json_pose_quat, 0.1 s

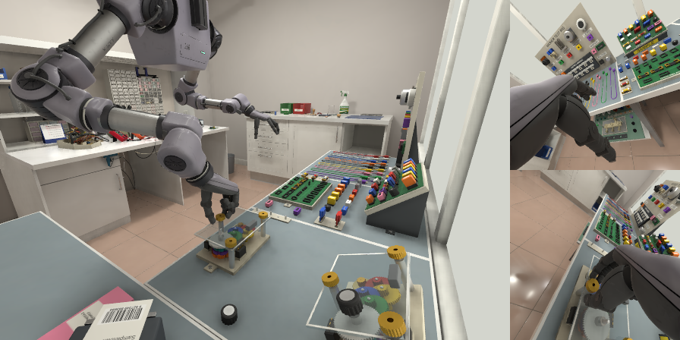R 285 -359 84, 0 -2 -100, 47 88 -1, 29, tips 15 24 125, 22 69 125, 5 68 125, -11 40 66, -27 37 59. L 290 319 189, 24 0 -97, -97 0 -24, 96, tips 15 12 123, 26 -105 124, 5 -106 125, -16 -106 122, -40 -102 103. Base. Camera 503 -867 391, -22 92 -31, 97 22 -1
{"right": {"position": [0.285, -0.359, 0.084], "rotation": [0.004, 0.241, 0.970, -0.009], "gripper": 0.029, "thumb": [0.015, 0.024, 0.125], "index": [0.022, 0.069, 0.125], "middle": [0.005, 0.068, 0.125], "ring": [-0.011, 0.040, 0.066], "little": [-0.027, 0.037, 0.059]}, "left": {"position": [0.290, 0.319, 0.189], "rotation": [0.086, -0.700, 0.703, -0.085], "gripper": 0.096, "thumb": [0.015, 0.012, 0.123], "index": [0.026, -0.105, 0.124], "middle": [0.005, -0.106, 0.125], "ring": [-0.016, -0.106, 0.122], "little": [-0.040, -0.102, 0.103]}, "base": [0.000, 0.000, 0.000]}

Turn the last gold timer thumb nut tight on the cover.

{"right": {"position": [0.285, -0.357, 0.085], "rotation": [-0.001, 0.008, 1.000, -0.001], "gripper": 0.027, "thumb": [0.015, 0.026, 0.124], "index": [0.022, 0.067, 0.125], "middle": [0.005, 0.066, 0.125]}, "left": {"position": [0.290, 0.320, 0.189]}}
